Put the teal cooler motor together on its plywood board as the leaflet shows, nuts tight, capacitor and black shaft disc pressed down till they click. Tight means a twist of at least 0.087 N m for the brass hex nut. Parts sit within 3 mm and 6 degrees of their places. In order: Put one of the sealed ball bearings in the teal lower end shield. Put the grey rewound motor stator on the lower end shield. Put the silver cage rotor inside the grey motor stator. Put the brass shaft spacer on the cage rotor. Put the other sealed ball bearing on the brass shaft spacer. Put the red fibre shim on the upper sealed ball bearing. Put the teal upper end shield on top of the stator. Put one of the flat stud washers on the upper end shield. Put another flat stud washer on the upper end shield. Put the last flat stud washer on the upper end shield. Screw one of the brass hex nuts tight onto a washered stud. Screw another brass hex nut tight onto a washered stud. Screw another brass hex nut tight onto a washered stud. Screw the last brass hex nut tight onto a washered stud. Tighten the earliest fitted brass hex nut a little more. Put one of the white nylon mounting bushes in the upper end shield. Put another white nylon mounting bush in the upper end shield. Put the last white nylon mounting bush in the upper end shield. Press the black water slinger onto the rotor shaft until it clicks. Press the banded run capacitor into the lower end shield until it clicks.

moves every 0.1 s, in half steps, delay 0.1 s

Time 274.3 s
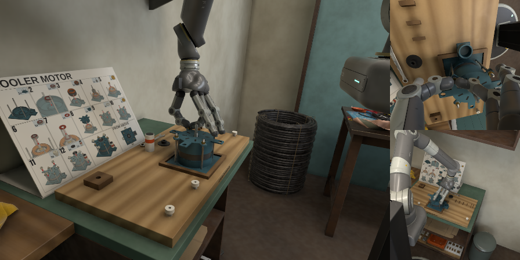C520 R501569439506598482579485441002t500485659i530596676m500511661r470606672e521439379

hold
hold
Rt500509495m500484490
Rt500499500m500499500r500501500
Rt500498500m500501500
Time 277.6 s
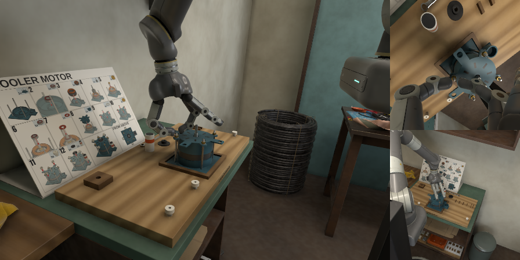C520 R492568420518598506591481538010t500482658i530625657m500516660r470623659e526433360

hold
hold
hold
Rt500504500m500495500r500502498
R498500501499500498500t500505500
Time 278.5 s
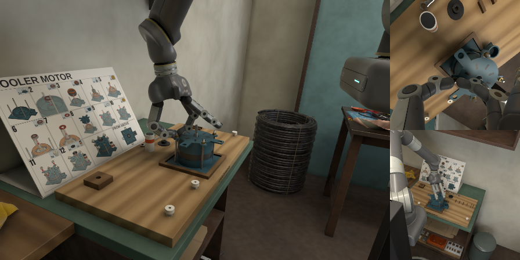C520 R492569420518598506591481536004t500486659i530625657m500513661r470622660e525434360

R503502500508542501500t500506495i500493506m500487492r500495504
R502500499510556503500t500507495i500492506m500486492r500492506
R500500500511562505500t500508495i500492506r500491507
R500500500512560503500i500492506r500492506
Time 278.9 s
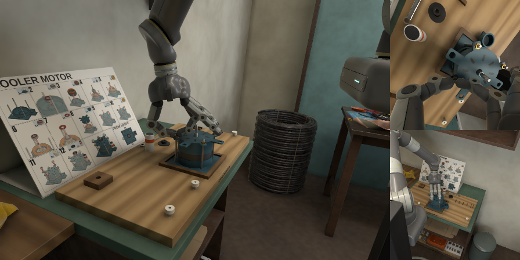C520 R492569420518598506598482501003t500485658i530617663m500512660r470615665e525438356

R500500500510546503500i500492505r500492505
R500500500506530501500i500492505r500496503
R500500500503516500500i500492505r500497502
Ri500492505m500487493r500496502
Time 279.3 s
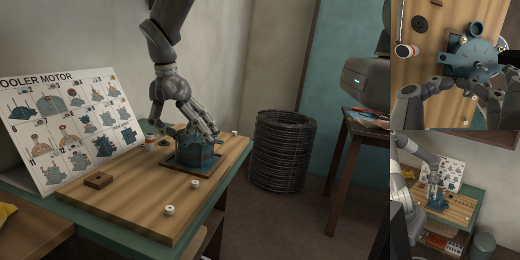C520 R492569420518598506594485470003t500485658i530607670m500512660r470608670e524442351

Ri500492505r500499501
Ri500493504r500499501
Rt500506496i500497502m500490495r500498501
R500500500500498500500t500502499i500502499m500496499r500498501
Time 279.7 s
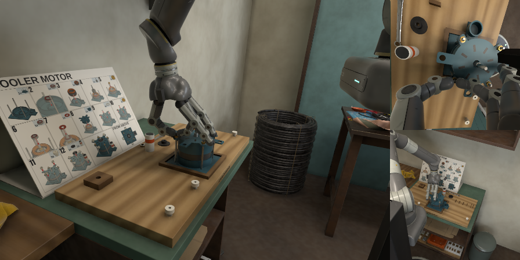C520 R492569420518598506594485469003t500485658i530598675m500511660r470606671e524442350

R500500500499492498500t500499500i500504498m500501500r500502499
R500500500496474498500t500498500m500502500r500505497
R500500500490452497500t500498500r500505497
R501500502487426495500i500501499r500505497
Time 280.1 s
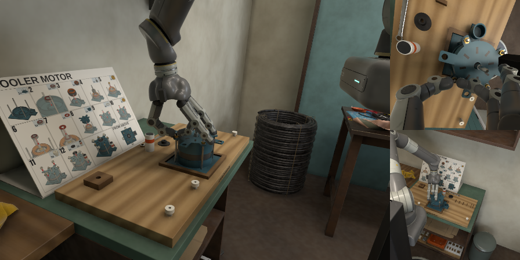C520 R492569420518598506597483483005t500484658i530601674m500513660r470604673e524441351

R500500503483404493500
R500500500480394492500r500503498
R500500500478394493500i500507496m500501500r500505496
R501498502479394495500r500504497
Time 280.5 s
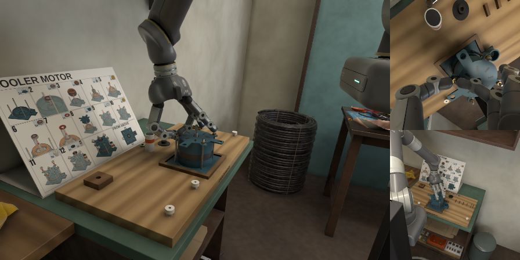C520 R492569420518598506582481555007t500483658i530602673m500514660r470607671e525434361

R498498501481394494500r500503498
R500500500481394494500i500510493r500508494
R500500500480394492500i500512491r500510492
R498500501480394492500i500513491
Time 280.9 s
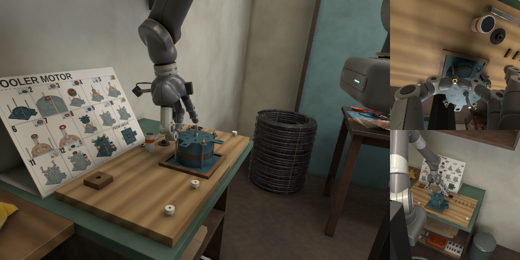C520 R492569420518598506514491599008t500483658i530612667m500514660r470614666e528427372

R498500501480394492500i500509493r500508493
R500500500480394492500i500506495
R500500500478396493500r500504497
R500498500479396495500
